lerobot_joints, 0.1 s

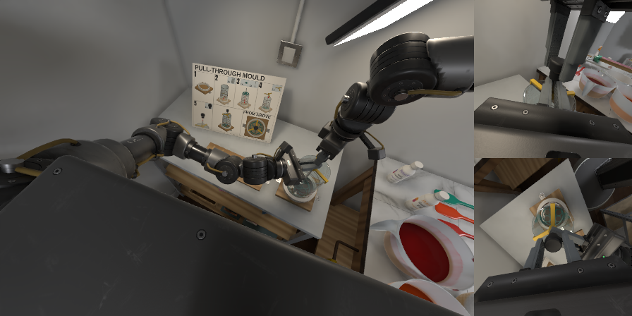R joints 108 17 -110 114 -70 10 120, 460 -120 257, -1 1 -100, -91 41 1, 36. L joints 50 20 -100 112 28 -29 -137, 458 -117 220, 52 -85 -12, -85 -52 1, 7. Torso joints 886. Base. Head 21 59. Camera 114 24 706, 48 19 -86, 36 -93 0
{"right_j1.pos": 107.8, "right_j2.pos": 17.2, "right_j3.pos": -109.7, "right_j4.pos": 113.9, "right_j5.pos": -69.8, "right_j6.pos": 10.2, "right_j7.pos": 119.8, "right_grip.pos": 32, "left_j1.pos": 49.8, "left_j2.pos": 20.3, "left_j3.pos": -100.3, "left_j4.pos": 112.4, "left_j5.pos": 27.7, "left_j6.pos": -28.9, "left_j7.pos": -136.8, "left_grip.pos": 6, "t1.pos": 886.2, "forward.pos": 0.0, "left.pos": 0.0, "turn_left.pos": 0.0, "pan.pos": 21.2, "tilt.pos": 59.1}

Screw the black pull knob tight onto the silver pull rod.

{"right_j1.pos": 107.7, "right_j2.pos": 17.2, "right_j3.pos": -109.5, "right_j4.pos": 114.0, "right_j5.pos": -69.9, "right_j6.pos": 10.1, "right_j7.pos": 121.1, "right_grip.pos": 38, "left_j1.pos": 49.8, "left_j2.pos": 20.3, "left_j3.pos": -100.3, "left_j4.pos": 112.5, "left_j5.pos": 27.6, "left_j6.pos": -29.0, "left_j7.pos": -136.6, "left_grip.pos": 0, "t1.pos": 886.2, "forward.pos": 0.0, "left.pos": 0.0, "turn_left.pos": 0.0, "pan.pos": 21.3, "tilt.pos": 58.9}
